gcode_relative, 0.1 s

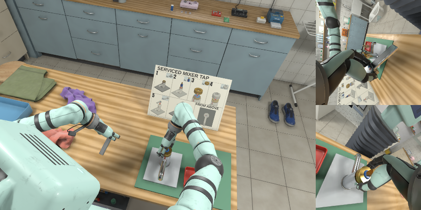R 473 -171 133, 0 1 -100, -88 48 0, 53, tips 13 6 105, 17 72 106, 4 72 106. L 433 69 211, 41 -10 -91, 24 97 0, 21, tips 13 -20 104, 18 -53 106, 4 -54 105. Base. Camera -51 -203 1001, 67 11 -74, 23 -97 6

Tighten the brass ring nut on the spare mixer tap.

T1 G91 G1 X0.0 Y0.0 Z0.0 A-0.1 B-0.1 C3.4 S39.0
T1 M100 (thumb) 0.0 -4.1 0.0
T1 M100 (index) 0.0 1.2 0.0
T2 G91 G1 X0.0 Y0.4 Z0.0 A0.0 B0.0 C0.0 S5.5
